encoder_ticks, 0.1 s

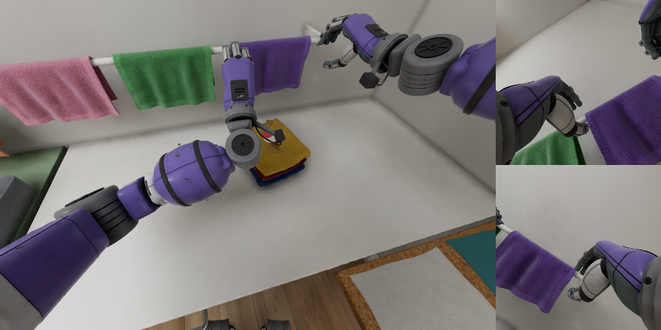R joints 133 60 -115 101 -22 -18 120, 675 -199 1107, 70 30 -65, 60 24 76, 38, tips 15 21 124, 21 74 125, 4 73 125, -13 74 121. L joints 73 18 -65 103 -63 -73 82, 625 19 1089, 97 13 -19, -19 -2 -98, 38, tips 15 -21 124, 21 -73 126, 4 -74 126, -13 -74 121. Torso joints 414. Base. Head 0 52. Camera 168 0 1288, 62 0 -78, 0 -100 0
3564,2733,743,3202,1803,1839,3412,38,15,21,124,21,74,125,4,73,125,-13,74,121,2883,2257,1303,3220,1331,1219,2980,38,15,-21,124,21,-73,126,4,-74,126,-13,-74,121,414,0,0,2048,2048,2636

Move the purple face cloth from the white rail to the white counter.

3575,2670,730,3166,1849,1776,3396,38,15,20,124,21,74,125,4,73,126,-13,75,121,2904,2213,1303,3133,1286,1211,3007,38,15,-20,124,21,-72,126,4,-74,126,-13,-74,121,414,0,0,2048,2048,2637
